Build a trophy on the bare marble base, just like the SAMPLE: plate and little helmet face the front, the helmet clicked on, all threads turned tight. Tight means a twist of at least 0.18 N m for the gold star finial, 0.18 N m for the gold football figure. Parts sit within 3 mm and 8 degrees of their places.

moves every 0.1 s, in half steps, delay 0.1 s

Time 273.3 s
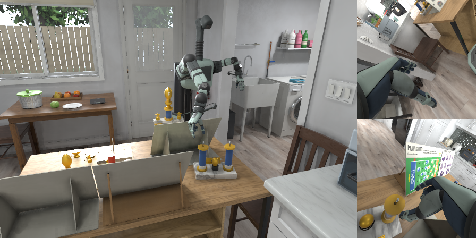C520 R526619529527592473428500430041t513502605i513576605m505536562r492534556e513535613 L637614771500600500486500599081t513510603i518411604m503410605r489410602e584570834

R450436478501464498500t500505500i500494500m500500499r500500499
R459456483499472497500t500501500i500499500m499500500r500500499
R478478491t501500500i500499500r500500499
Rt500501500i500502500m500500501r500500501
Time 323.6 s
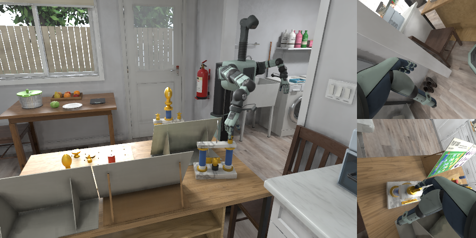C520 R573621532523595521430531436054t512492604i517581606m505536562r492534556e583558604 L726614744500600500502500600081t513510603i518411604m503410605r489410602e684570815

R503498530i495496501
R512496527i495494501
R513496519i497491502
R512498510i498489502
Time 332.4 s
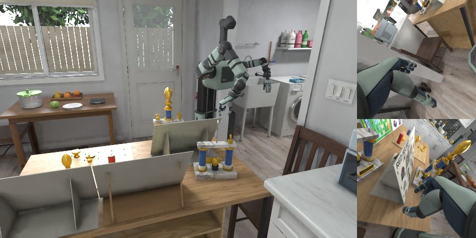C520 R570616597505598482400506506027t513512604i513567605m505536562r492534556e574520644 L689614754501600500508500600081t513510603i518411604m503410605r489410602e655570827

B465482492
B477488494
B490494497
B497495499
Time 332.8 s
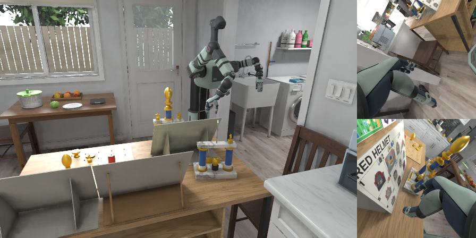C520 R552615604505598481401507508027t513512604i513567605m505536562r492534556e557520652 L675614759501600500511500599081t513510603i518411604m503410605r489410602e642570833

B498489500
B495479500
B493470500
B490461499
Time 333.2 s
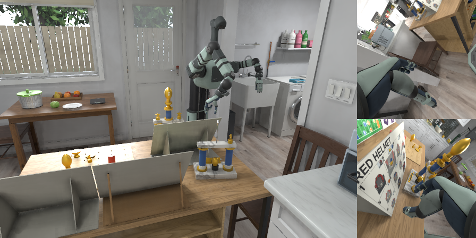C520 R550616601504598481400505508027t513512604i513567605m505536562r492534556e552520650 L673615756500600500511500599081t513510603i518411604m503410605r489410602e638570831

B487453498
B485447498
B484442498
B484437499
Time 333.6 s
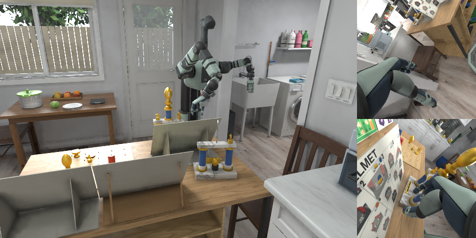C520 R527616595505598481401506509027t513512604i513567605m505536562r492534556e533520644 L651614749501600500511500599081t513510603i518411604m503410605r489410602e619570825

B483434498
B482432498
B481430498
B481430498
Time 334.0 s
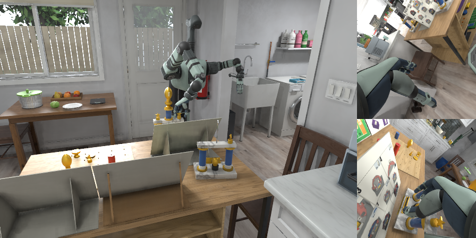C520 R499616585504598482401506509027t513512604i513567605m505536562r492534556e506520635 L624614739500600500512500599081t513510603i518411604m503410605r489410602e593570815

B482432498
B483436498
B484440498
B485445498
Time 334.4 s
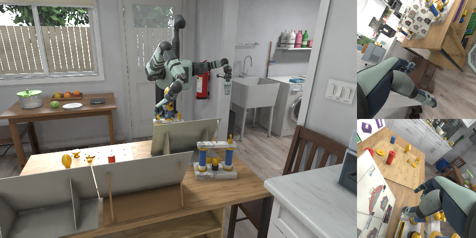C520 R471616576505598481401506510027t513512604i513567605m505536562r492534556e477520626 L596614729501600500512500599081t513510603i518411604m503410605r489410602e566570805

B487451499
B489459499
B491467499
B493475499
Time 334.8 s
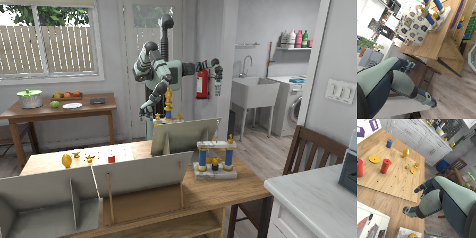C520 R450616570505598482401506510027t513512604i513567605m505536562r492534556e456520619 L576614722501600500513499599081t513510603i518411604m503410605r489410602e545570798

B496484500
hold
hold
hold
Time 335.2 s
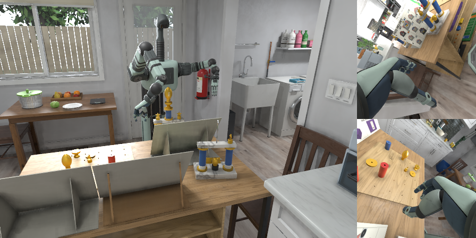C520 R445616568505598482401506510027t513512604i513567605m505536562r492534556e449520617 L571614720501600501513499599081t513510603i518411604m503410605r489410602e538570796

hold
hold
hold
hold
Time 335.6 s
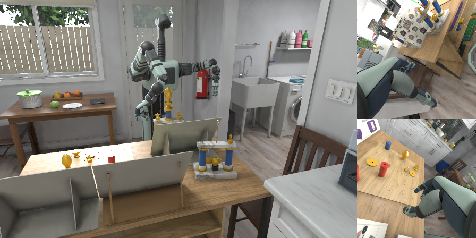C520 R446616569504598481401506510027t513512604i513567605m505536562r492534556e449520617 L572614721500600500513500599081t513510603i518411604m503410605r489410602e538570796

hold
hold
R454504494495512503500
R408514486492524506500
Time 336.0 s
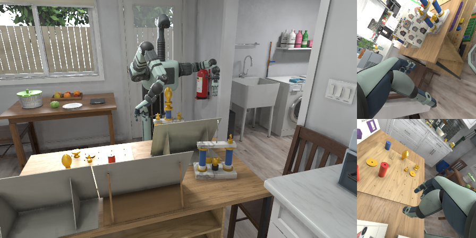C520 R445616568504598481401506511027t513512604i513567605m505536562r492534556e449520617 L572614721500600500513500599081t513510603i518411604m503410605r489410602e538570796

R386530481491530508500
R391544480491530508500
R397552482489530509500
R402554484489530509500
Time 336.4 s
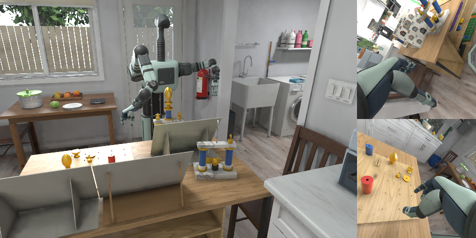C520 R423623564494597475405502531027t513512604i513567605m505536562r492534556e441525610 L571614721501600500513500599081t513510603i518411604m503410605r489410602e538570796

R404558484489530507500
R406562485489528507500
R406566485489528509500
R409568484489530509500
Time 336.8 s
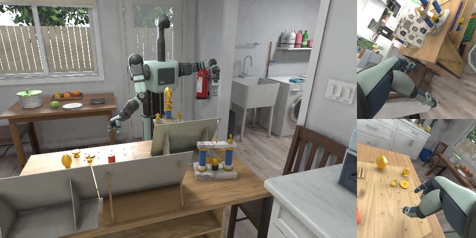C520 R403635560482594470414500551027t513512604i513567605m505536562r492534556e434537602 L572614721500600500513500599081t513510603i518411604m503410605r489410602e538570796

R412572485489530507500
R416576486489528507500
R418578487491528510500
R425572487491528508500
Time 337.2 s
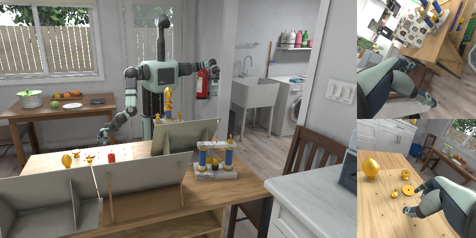C520 R384651556470590469427499569027t513512604i513567605m505536562r492534556e428556596 L572614721501600500513500599081t513510603i518411604m503410605r489410602e538570796

R452546493492518504500
hold
hold
hold
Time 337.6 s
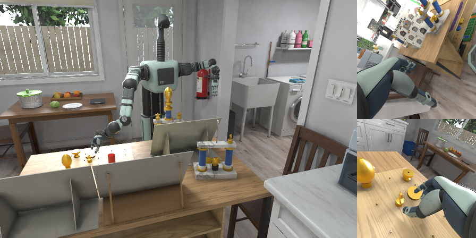C520 R376660555464588470435500576027t513512604i513567605m505536562r492534556e425572596 L571614721501600500513500599081t513510603i518411604m503410605r489410602e538570796

hold
R478510491
R457520482500502500500
R459530485
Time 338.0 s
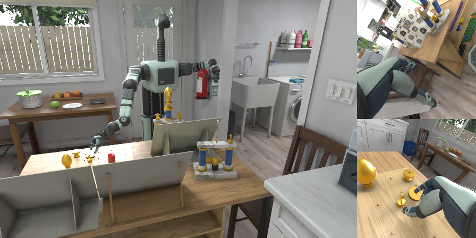C520 R373661554464588469435500576027t513512604i513567605m505536562r492534556e425573596 L572614721500600500513500599081t513510603i518411604m503410605r489410602e538570796

R478534491500502500500
R490536499
R497536501t500502500i500498500
R499536502t500505500i500495500
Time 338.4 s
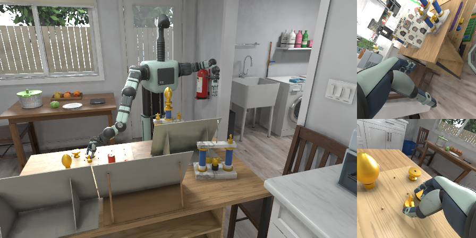C520 R369668552464588471437500577027t513512604i513567605m505536562r492534556e422585598 L571614721501600500513500599081t513510603i518411604m503410605r489410602e538570796

R500534500i500495500
R500522500t500505500i500495500
R499510502t500504500i500494500m500500501
R499502502t500504500
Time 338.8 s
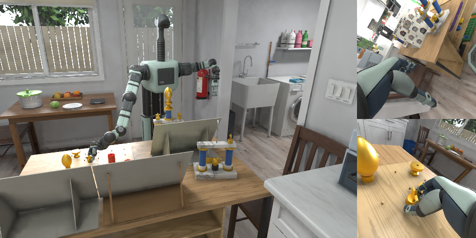C520 R369674552463588470437500577020t513517605i513562605m505536562r492534556e421594601 L571614721501600500513500599081t513510603i518411604m503410605r489410602e538570796

R499502502t500504500i500494500
Rt500504500i500494500
Rt500504500i500494500
Rt500501500i500498500
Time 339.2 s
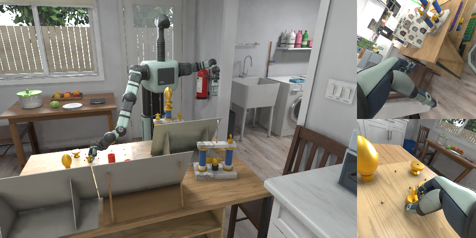C520 R369674552464588470437500577013t513520605i513556606m505536563r492534556e421595602 L572614721501600500513500599081t513510603i518411604m503410605r489410602e538570796

Rt500505499i501495499m500500499r500500499
Rt500509498i501491497m500500497r500500497
Rt501512497i502488496
Rm500500497
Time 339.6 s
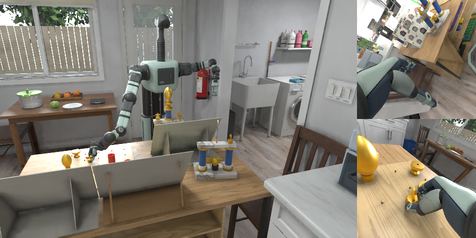C520 R369674552464588470436500577011t513521605i513554605m505536561r492534554e421595602 L572614721501600500513500599081t513510603i518411604m503410605r489410602e538570796

Rt501513497i502488497m500500497r500500498
Rr500500498
Rm500500497r500500498
hold
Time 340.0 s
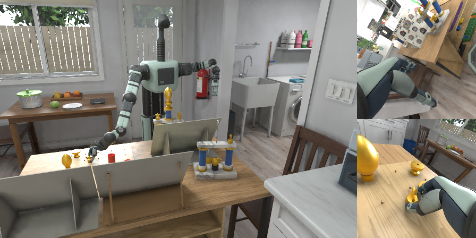C520 R369674552464588470436500577011t513522605i513554606m505537558r492534552e421595602 L571614721501600500513500599081t513510603i518411604m503410605r489410602e538570796

R499494502m500500497r500500498
R497472501
R498446499500496500500
R497422491500488500500m500501498r500501498
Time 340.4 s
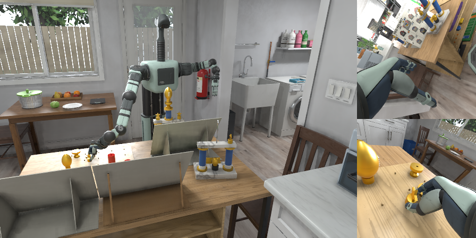C520 R369671552464588470436500577011t513522605i513554606m505537555r492534550e422592600 L571614721501600500513500599081t513510603i518411604m503410605r489410602e538570796

R495408484500478500500
R490400478500472500500
R489400475502468501500
R488400473503468499500r500501499e494396505
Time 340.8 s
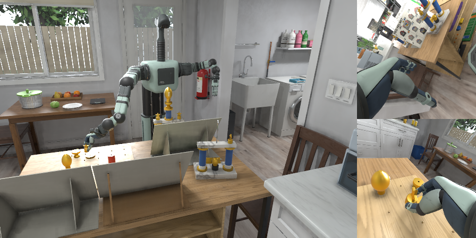C520 R368652547469588464424500565011t513522605i513554606m505538553r492535548e421569595 L572614721501600500513500599081t513510603i518411604m503410605r489410602e538570796

R488400471501468498500
R488400471500468500500
R487402469500468500500
R486402464500468500500
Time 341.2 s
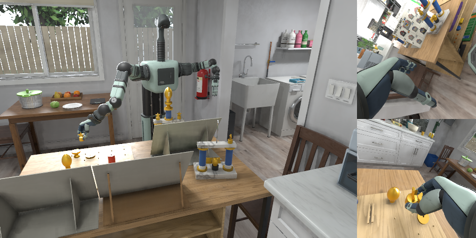C520 R366631541479588458411500545011t513522605i513554606m505538553r492536547e418548597 L572614721501600500513500599081t513510603i518411604m503410605r489410602e538570796

R485402460500468500500
R484406459500468500500
R483406455500466500500
R483406455500466500500
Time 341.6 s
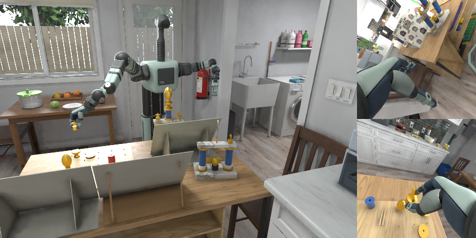C520 R363611532489588455403500523011t513522605i513554606m505538553r492536547e415534602 L571614721501600500513500599081t513510603i518411604m503410605r489410602e538570796

R482410452500468500500
R478424443500468500500
R476442436500468500500
R482470457500478500500
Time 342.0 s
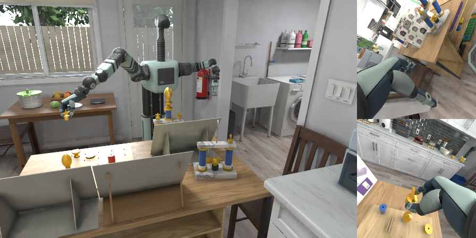C520 R359593521500589454400500499011t513522605i513554606m505538553r492536547e410529606 L572614721501600500513500599081t513510603i518411604m503410605r489410602e538570796

R493490483
hold
hold
hold
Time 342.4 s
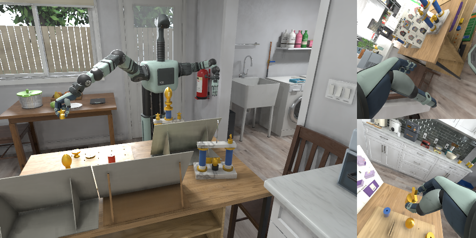C520 R358591516503589454400500492011t513522605i513554606m505538553r492536547e408532605 L571614721501600500513499599081t513510603i518411604m503410605r489410602e538570796

hold
B500502500
B502507499
B504514499
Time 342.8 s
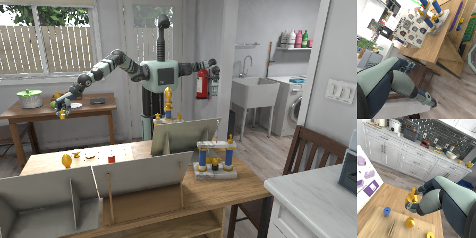C520 R358591517503589454400500492011t513522605i513554606m505538553r492536547e408531605 L572614721501600500513499599081t513510603i518411604m503410605r489410602e539570796

B505521498
B507529497
B509536496
B511543496
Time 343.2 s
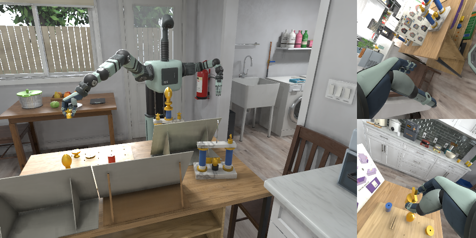C520 R366591520503589454400500493011t513522605i513554606m505538553r492536547e416531608 L581614723501600500513499599081t513510603i518411604m503410605r489410602e547570798

B512548496
B513553495
B515558495
B516563494
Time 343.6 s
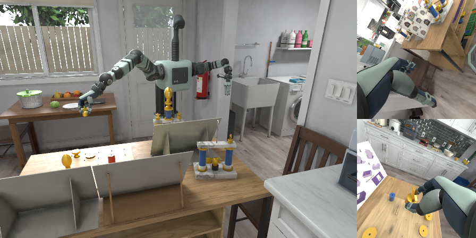C520 R384591529502589454400500494011t513522605i513554606m505538553r492536547e433531615 L602614728501600500515499599081t513510603i518411604m503410605r489410602e567570804

B517566494
B517569494
B518571494
B518572493
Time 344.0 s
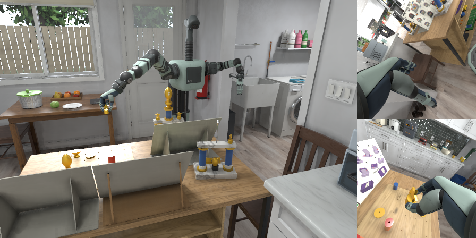C520 R408591539502589453400500496011t513522605i513554606m505538553r492536547e458531624 L630614735501600500516499599081t513510603i518411604m503410605r489410602e596570810

B518571493
B518571493
B518570494
B517568494
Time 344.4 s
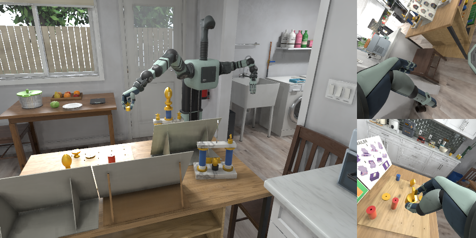C520 R434591550501588453400500498011t513522605i513554606m505538553r492536547e486531634 L660614741501600500518500598081t513510603i518411604m503410605r489410602e627570818

B516566494
B515561494
B514557494
B513552495
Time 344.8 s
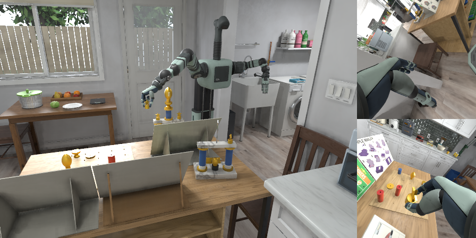C520 R458591559500588453400499500011t513522605i513554606m505538553r492536547e512531643 L687614747500600500520500598081t513510603i518411604m503410605r489410602e656570824

B512547496
B510541497
B508534497
B507526497
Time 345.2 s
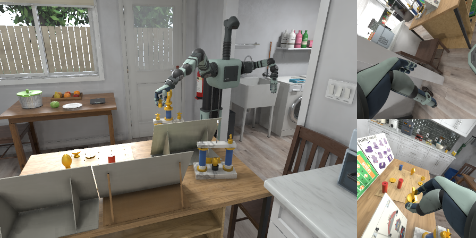C520 R475591565499588453400499501011t513522605i513554606m505538553r492536547e530531649 L706614750500600500521500598081t513510603i518411604m503410605r489410602e677570828

B505519498
B503512499
Rt502513496 B502505500
B506501500
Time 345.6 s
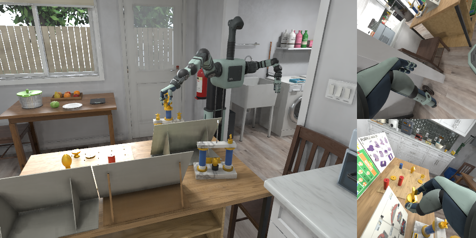C520 R481591568499588453400499501011t513522605i513554606m505538553r492536547e539532651 L713614751500600500522500598081t513510603i518411604m503410605r489410602e686570829

B514500500
B525500500
B535501500
B543501500
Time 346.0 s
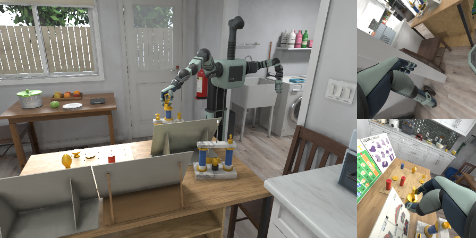C520 R483591562499588453400500501011t514522604i513554606m505538553r492536547e541532646 L715614746501600500522500598081t513510603i518411604m503410605r489410602e689570824

Rt500512497 B550502500
B555502500
B558502500
B560501500
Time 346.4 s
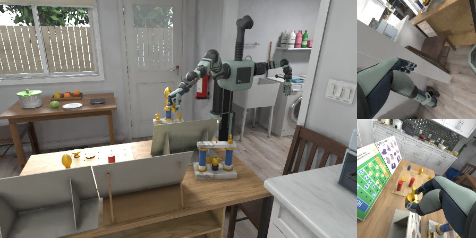C520 R495591543499588453400500501011t514522604i513554606m505538553r492536547e551532629 L726614726501600500522500598081t513510603i518411604m503410605r489410602e699570807

B560502501
B558502501
B554502500
B548501500
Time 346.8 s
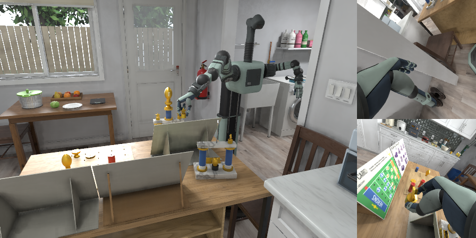C520 R507591520499589454400500501011t514522604i513554606m505538553r492536547e564532607 L739614704501600501522499598081t513510603i518411604m503410605r489410602e711570785

B542501500
B534501500
B524501500
B514500500
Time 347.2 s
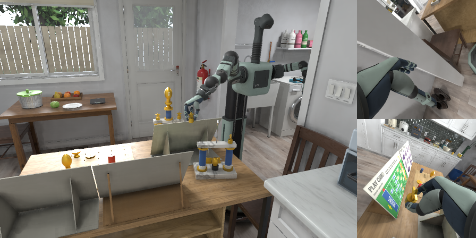C520 R515591506499589454400500501011t514522604i513554606m505538553r492536547e572531591 L747614690501600501522499598081t513510603i518411604m503410605r489410602e719570770

hold
hold
hold
hold
